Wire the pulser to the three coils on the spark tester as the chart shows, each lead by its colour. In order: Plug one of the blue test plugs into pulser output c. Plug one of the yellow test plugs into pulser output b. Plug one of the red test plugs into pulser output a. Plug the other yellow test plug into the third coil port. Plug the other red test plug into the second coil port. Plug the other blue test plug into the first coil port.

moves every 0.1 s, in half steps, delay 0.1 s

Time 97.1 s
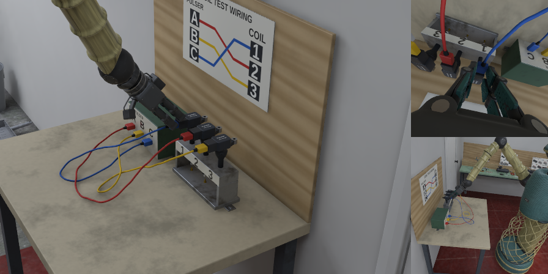C529 R483690614555576535446500584021e415550530

hold
R496498501500500502529
hold
R498498500500500500500
hold
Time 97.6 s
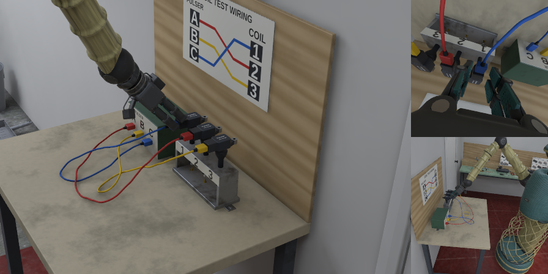C529 R483689615554576535446500584048e414550530

R498498498
R484482490
R469462481
R448446468498500502500e443442483
R433442458495500507500e413430489
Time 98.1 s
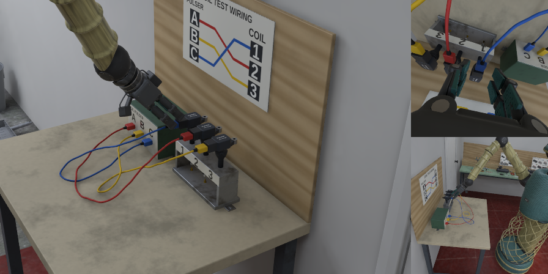C529 R479686612554576535446500584050e412546527

R424446453493500509500e401432491
R424456451493500509500e398440494
R434466456495500507500e412452494
R448474464497502505500
R464484475
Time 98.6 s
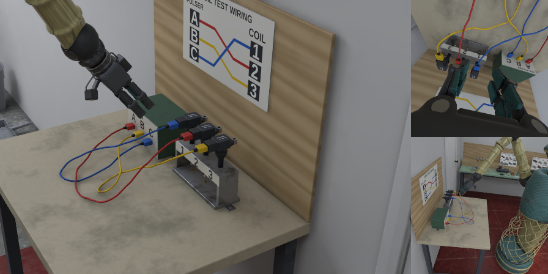C529 R460672600549581533445500584050e389529522

R477492485498500502500
hold
R498502498
hold
hold
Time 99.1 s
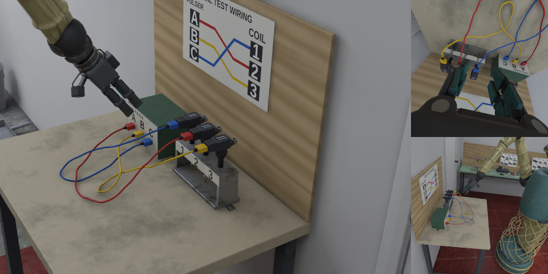C529 R455670597548582532446500584050e384526520

hold
hold
hold
hold
hold
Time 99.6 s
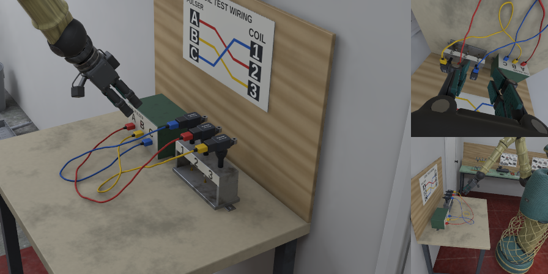C529 R455670597548582531446500584050e384526520

hold
hold
hold
hold
hold
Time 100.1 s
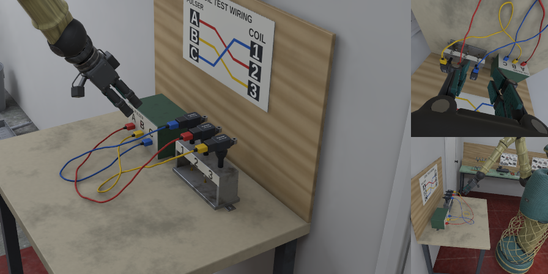C529 R455670597548582531446500584050e384526520

done
